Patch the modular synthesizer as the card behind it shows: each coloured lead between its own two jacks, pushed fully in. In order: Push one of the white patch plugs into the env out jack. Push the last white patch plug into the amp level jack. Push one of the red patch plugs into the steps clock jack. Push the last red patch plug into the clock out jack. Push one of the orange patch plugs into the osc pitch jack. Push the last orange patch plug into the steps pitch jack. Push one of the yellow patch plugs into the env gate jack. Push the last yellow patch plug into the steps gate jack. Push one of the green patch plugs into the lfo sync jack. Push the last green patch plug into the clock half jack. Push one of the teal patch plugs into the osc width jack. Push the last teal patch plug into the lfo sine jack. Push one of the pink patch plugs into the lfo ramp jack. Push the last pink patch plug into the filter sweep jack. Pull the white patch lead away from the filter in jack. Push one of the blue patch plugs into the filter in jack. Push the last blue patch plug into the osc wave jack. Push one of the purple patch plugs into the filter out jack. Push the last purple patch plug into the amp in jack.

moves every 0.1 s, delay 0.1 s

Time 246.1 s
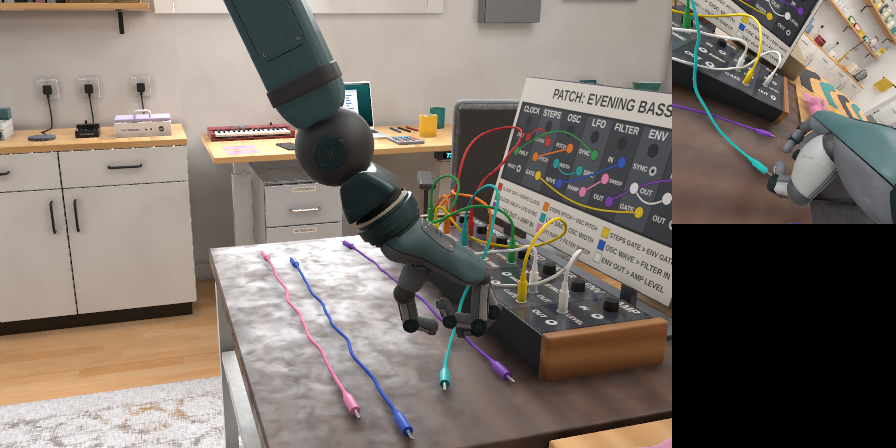C516 R529579406500600504599500484008t518531606i518564608m506544574e456453409

R500507496
R499504498
hold
R500501499
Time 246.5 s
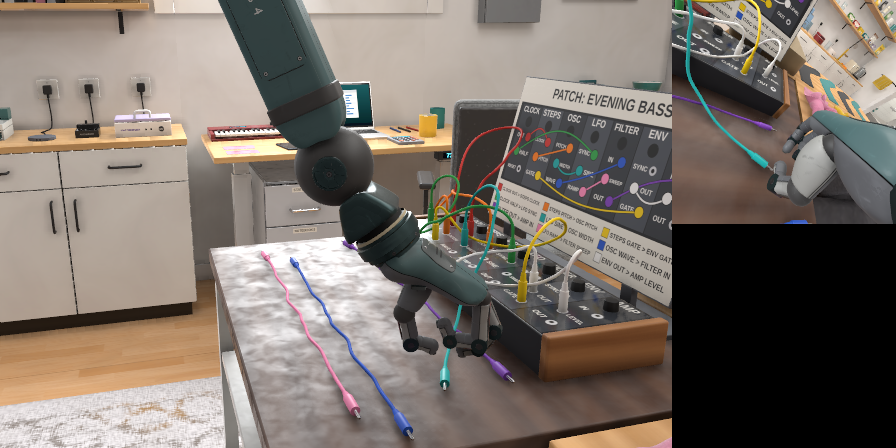C516 R529583404501600504599500483008t518531606i518564608m506544574e457455408

R500501499500500500500
hold
R500502501
R501506504500499500500
R502510508500498500500
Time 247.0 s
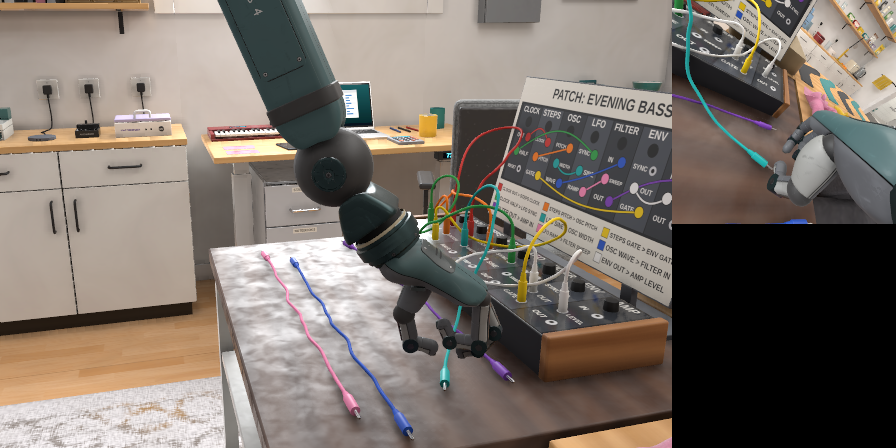C516 R529583404501600504599500483008t518531606i518564608m506544574e457455408

R503516513500497500500
R503519515500497500500
R503519511
R502516505
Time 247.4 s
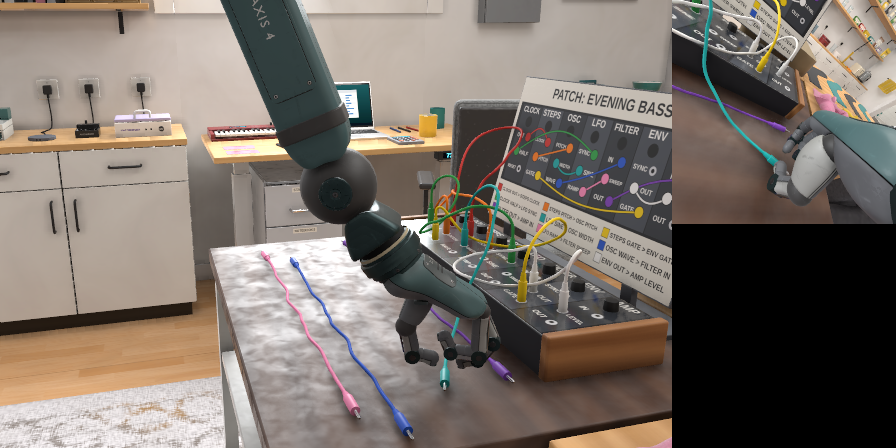C516 R530589409500600504599500487008t518531606i518564608m506544574e460460410

R501511502
R500507501
R500504501
R500503500
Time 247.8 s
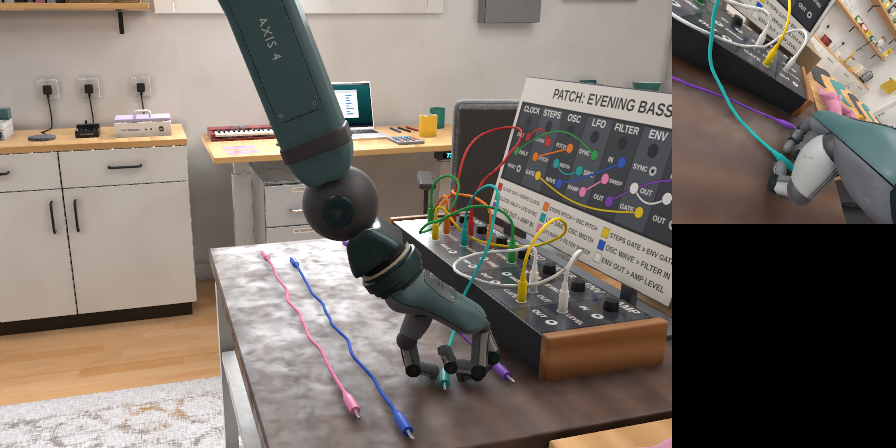C516 R531593410500600504599500487008t518531606i518564608m506544574e462464411

hold
Rt500505500i501495500
hold
hold
Ri500495500
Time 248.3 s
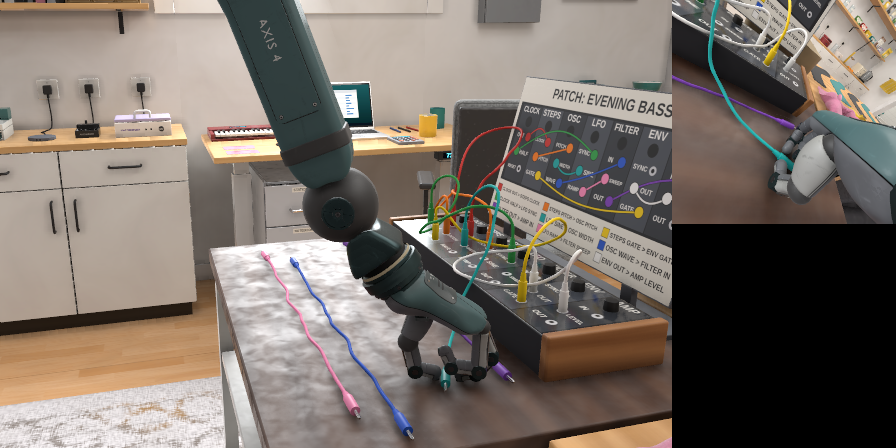C516 R531593410500600504599500487003t518534606i518560608m506544574e462464411

Ri500495500
Rt500497500i499500500
Rt501503497i501495497m500500499
Rt501511493i502490493m500500497
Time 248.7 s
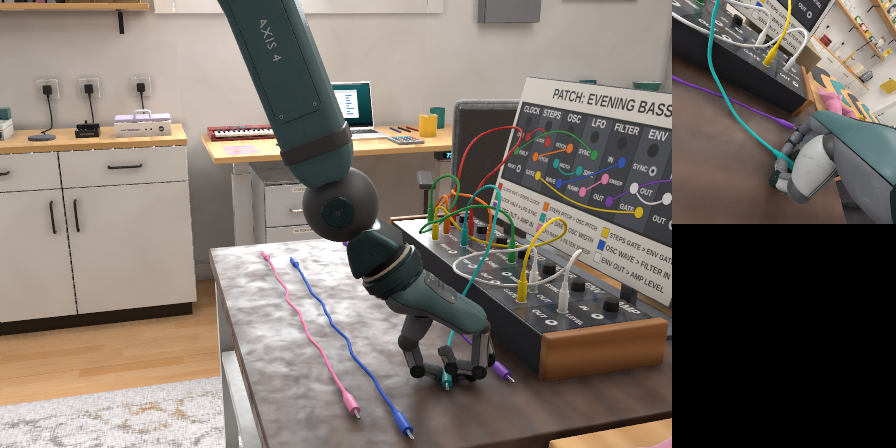C516 R531593410501600504599500487001t518535606i518557608m506544574e462464411

Rt502516491i503486491
Rt502514493m500500497
Rt502515493i503485492m500500497
Ri503485491m500500497
